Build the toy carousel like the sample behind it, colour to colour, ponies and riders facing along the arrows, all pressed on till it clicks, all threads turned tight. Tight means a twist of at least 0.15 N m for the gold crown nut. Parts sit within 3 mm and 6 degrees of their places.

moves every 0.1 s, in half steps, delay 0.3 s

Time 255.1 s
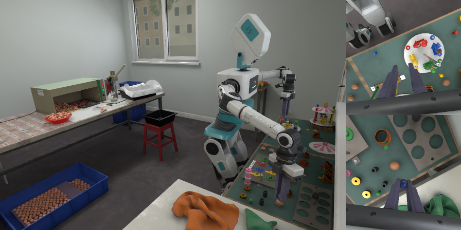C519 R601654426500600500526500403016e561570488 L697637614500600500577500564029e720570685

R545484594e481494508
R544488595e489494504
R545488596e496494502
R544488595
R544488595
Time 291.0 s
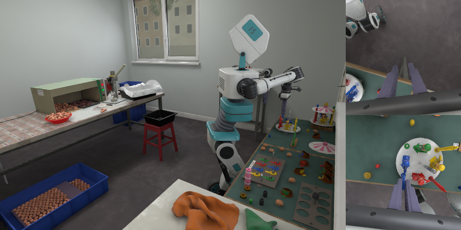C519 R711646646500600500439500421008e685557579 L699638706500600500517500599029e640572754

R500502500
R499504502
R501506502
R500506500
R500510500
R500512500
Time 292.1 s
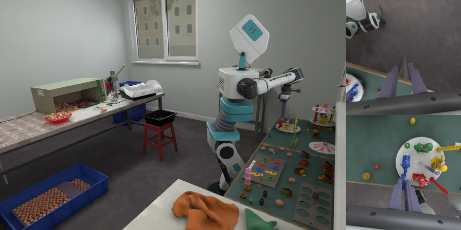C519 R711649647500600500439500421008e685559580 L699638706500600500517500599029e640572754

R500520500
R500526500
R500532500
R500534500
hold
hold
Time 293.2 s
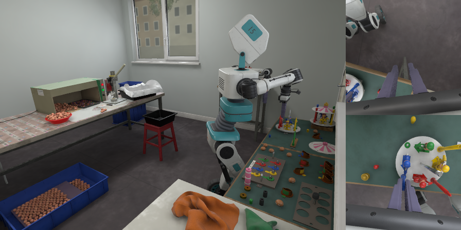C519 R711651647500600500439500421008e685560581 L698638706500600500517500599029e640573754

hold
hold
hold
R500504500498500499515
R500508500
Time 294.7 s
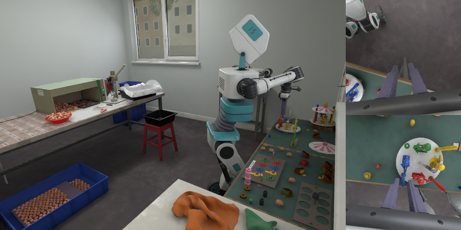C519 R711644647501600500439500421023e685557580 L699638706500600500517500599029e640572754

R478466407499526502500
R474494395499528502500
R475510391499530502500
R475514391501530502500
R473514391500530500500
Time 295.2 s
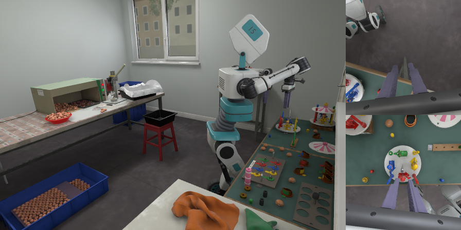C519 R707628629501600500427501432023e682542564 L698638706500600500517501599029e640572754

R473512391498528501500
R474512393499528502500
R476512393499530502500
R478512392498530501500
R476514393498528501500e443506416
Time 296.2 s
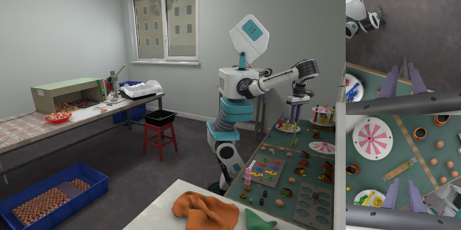C519 R692635572500600501402500480023e660540511 L699638706500600499517501599029e640572754

R499506496e502504501
hold
hold
R501518502
R501538502e513524501
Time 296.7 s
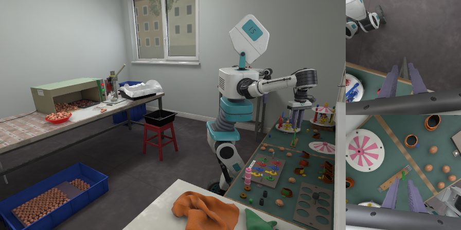C519 R690640564500600500401500487023e655549502 L699638706500600500517500599029e640572754

R501552502e516538499
R502554499e515536500
R500550500e513534501
R501540502e511534501
R500522500e504522499
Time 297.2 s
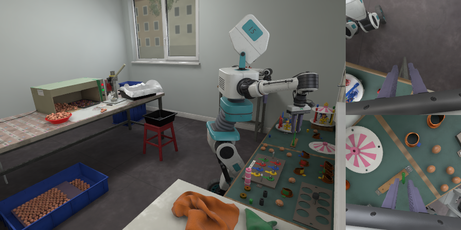C519 R690649564500600500401500487023e658554502 L699638706500600500517500599029e640572754

Re499510498
hold
hold
R500500500500500500477
hold
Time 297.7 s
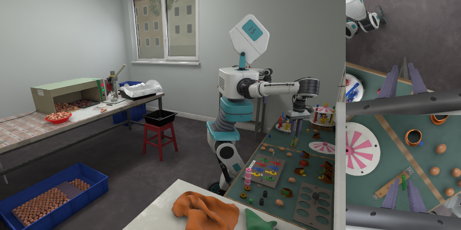C519 R690655564500600500401500487023e660560502 L699638706500600500517500599029e640572754

hold
hold
hold
hold
hold
R500492500
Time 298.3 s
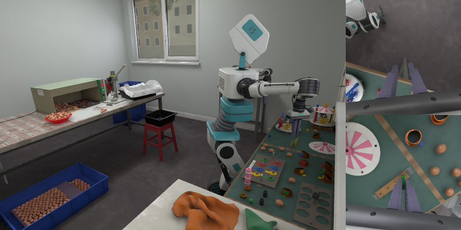C519 R690655564500600500401500487008e659560502 L699638706500600500517500599029e640572754

R500484500
R500476500
R501470502
R501462502
R504456505
R515440515500502500500
R529428529500506500500
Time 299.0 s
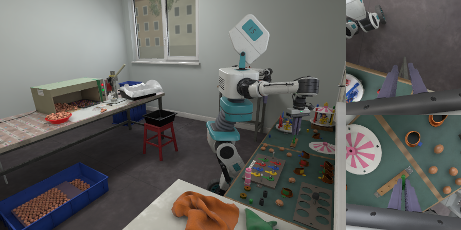C519 R690650564500600500401500487008e658559501 L699638706500600500517500599029e640572754

R547438549498508501500e539460549
R562458564500508500500e555468570
R570476572500508500500e559480575
R573488575502510499500e558492581
R574494577502510499500
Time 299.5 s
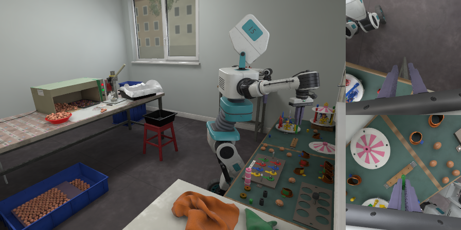C519 R697635571500600500400500490008e662551506 L698638706500600500517500599029e640572754

R574494577501510498500
R574494577501510498500
R572496577499510498500
R567496583499510498500
R558494587501510498500
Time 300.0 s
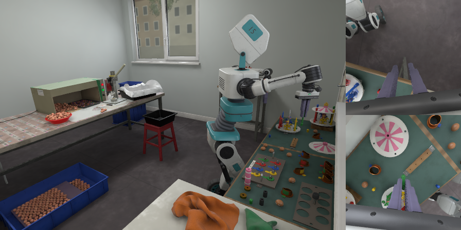C519 R717630591499600500400499499008e677549529 L699638706500600500517500599029e640572754

R539494593501510498500
R521498596501508498500
R504518588499508496500
R492540575499506498500
R491558548
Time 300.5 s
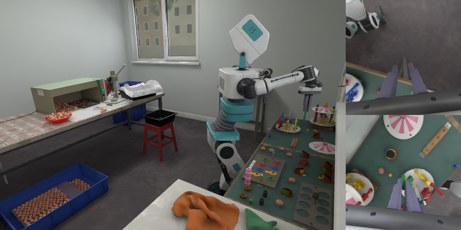C519 R733629614499600500400499509008e686553556 L699638706500600500517500599029e640572754

R494566524502502499500
R499560511
R499544504
R500522500
R500508500
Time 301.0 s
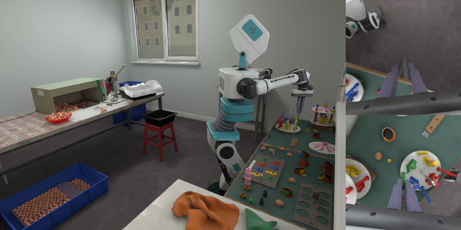C519 R732640631499600500401499513008e687561573 L699638706500600500517500599029e640572754

R500500500
hold
hold
hold
R500502500498500499500
R502504501
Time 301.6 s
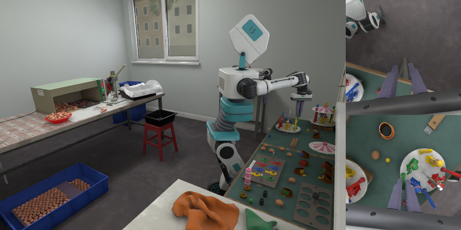C519 R732646631500600500401500513008e687564573 L699638706500600500517500599029e640572754

R502504501
R500506500
R500510500
R500514500
R500510500
hold
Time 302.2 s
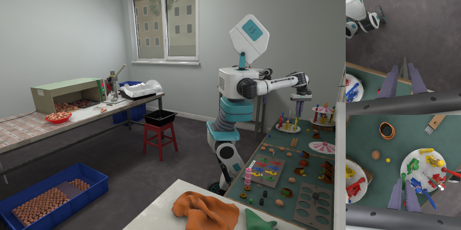C519 R732647632500600499401500513008e687565574 L699638706500600500517500599029e640572754

hold
R500510500
R500522500
R500526500
R500530500
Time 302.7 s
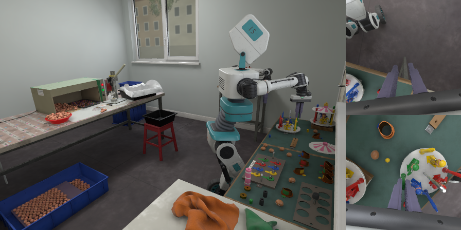C519 R732649632500600499401500513008e687566574 L699638706500600500517500599029e640572754

R500532500
hold
hold
hold
R499518498
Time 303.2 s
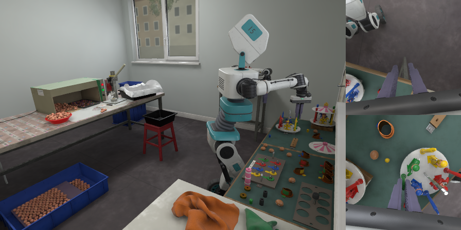C519 R732651632500600499401500514008e687567575 L698638706500600500517500599029e640572754

R499506498
R499498498
R499490498
hold
R500492500
hold
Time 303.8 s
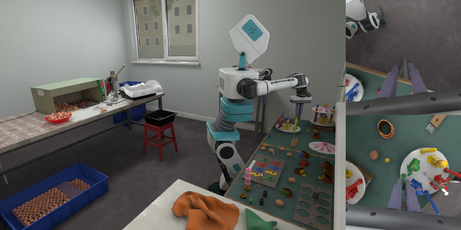C519 R732651632500600499401500513008e687567574 L699638706500600500517500599029e640573754

hold
hold
R500504500500500500512 L500486500
R500510500 L500470500
L500464500
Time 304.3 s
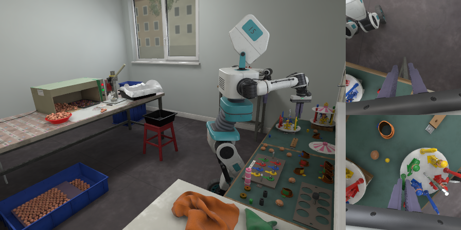C519 R732649632500600499401500513008e687566574 L699638706500600500517500599029e640572754

L500468500
R500498500 L500482500
R500494500
R500476500
R499454498
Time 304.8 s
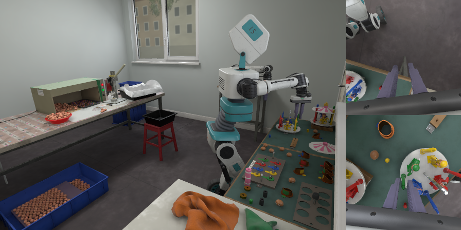C519 R732650632500600499401500513020e688566574 L699631706500600500517500599029e641571753

R496426493
R491410482
R478426450500498500500
R463454421501496502500
R456490404501496502500
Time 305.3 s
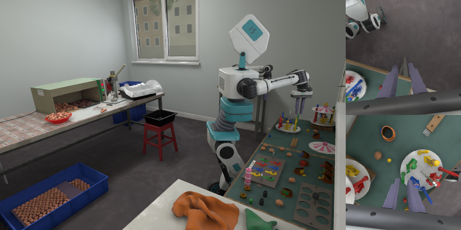C519 R732638631501600499401501513020e687561572 L699631706500600500517500599029e641571753

R455518399499494502500e484480392
R454530397 L500500500
R453532399501496502500
R453532399501496502500
R455532399499496502500
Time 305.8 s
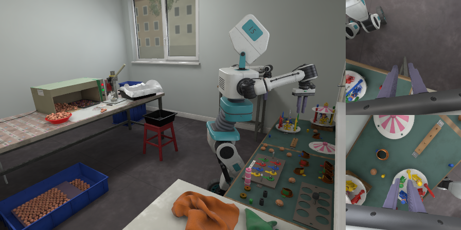C519 R721632608501600499400501510020e684550548 L699631706500600499517501599029e641571753

R455530399498496501500
R455530399498494501500
R456530402
R458528412501496502500
R468522430
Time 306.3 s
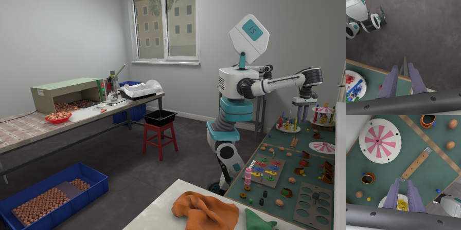C519 R708641580501600500400501506020e674551520 L699631706500600499517501599029e641571753

R478514452498498501500e465506466
R489506476e484498486
hold
hold
hold
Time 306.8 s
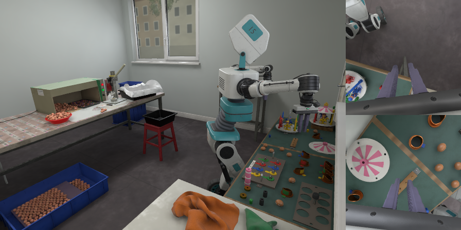C519 R699646562501600500400501503020e659556503 L698631706500600500517500599029e641571753

B500500497
B500500490
B500500479
R499502498 B500500468
L501500497 B500500457
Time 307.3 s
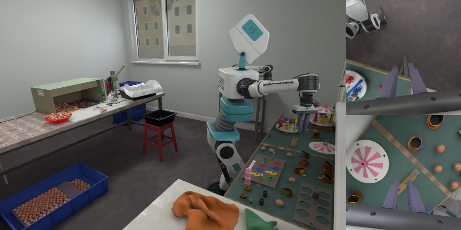C519 R698646561500600500400500503020e658556502 L699631706500600500518500598029e641571753

B500500448
B500500441
R499500498 B500500434
B500500428
L501500497 B500500424
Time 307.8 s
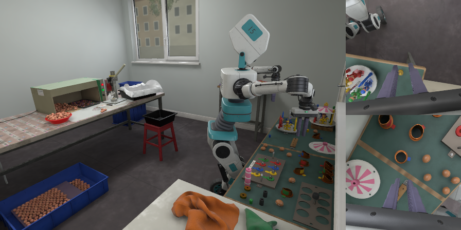C519 R688647546500600500402500519020e642556495 L711631689500600500533500595029e659571746

B500500423
B500500422
R498498501 B500500423
B500500426
R500500500 B500500430
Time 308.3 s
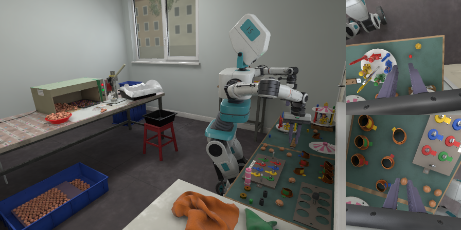C519 R663647524500600500411500545020e606556488 L725631655499600500558500582029e691571725

B500500436
B500500443
L501500503 B500500452
B500500461
R502500501 B500500471
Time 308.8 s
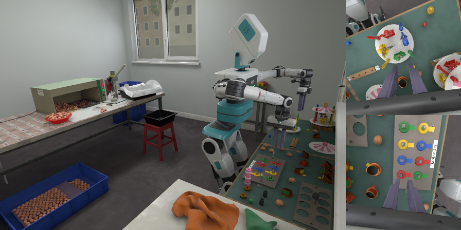C519 R635646511500600500426500567020e569556491 L730631620499600500577500564029e715571696

B500500482
hold
R502500501 L501500503
hold
hold
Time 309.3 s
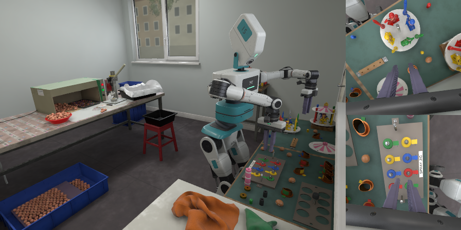C519 R622647507500600500434500575020e552556496 L729631605500600500584500554029e724571680

hold
R487500486500500500519
R471500469500502500500
R453498451
R440498438500502500500
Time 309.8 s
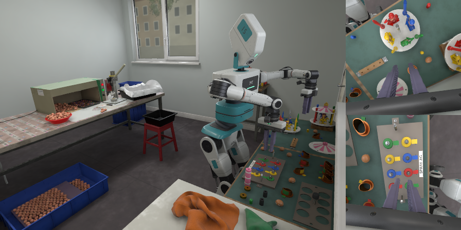C519 R622647507500600500434500575020e552556496 L729631606500600500584500554029e724571680

R430498431500504500500
R426498424500504500500
R425498423499504502500
R426498424499504502500
R431498429500504500500
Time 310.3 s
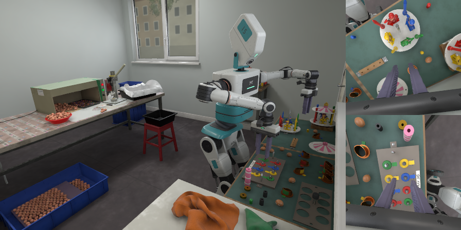C519 R607646492500600500436500577039e536560499 L729631606499600500584501554029e724571680

R437498434500504500500
R450500448
R465500467499502502500
R484500483
hold
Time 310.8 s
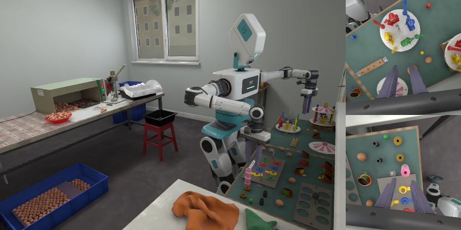C519 R588646473501600501439500579039e522567506 L729631606499600500584500554029e724571680

hold
hold
hold
hold
R497520505
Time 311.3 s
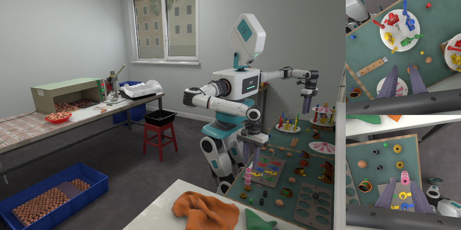C519 R585646470500600500439500579039e520568507 L729631606500600500584500554029e724571680

R495542509
R496558507
R498562504
R500556500
R500546500
R500526500
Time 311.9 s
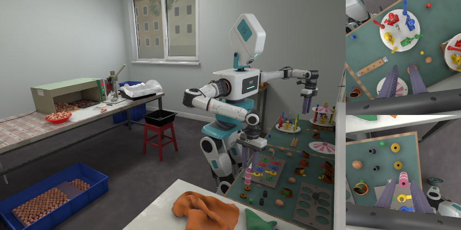C519 R584653471500600500439500580039e520569507 L729631606500600500584500554029e724571680

R500508500
hold
hold
R500500500500500500461
hold
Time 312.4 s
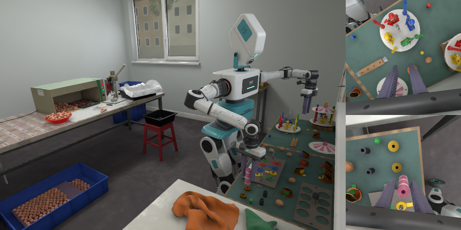C519 R584663471500600500439500579039e522570505 L729631606500600500584500554029e724571680

hold
hold
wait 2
R500488500
R502470501
R506446505
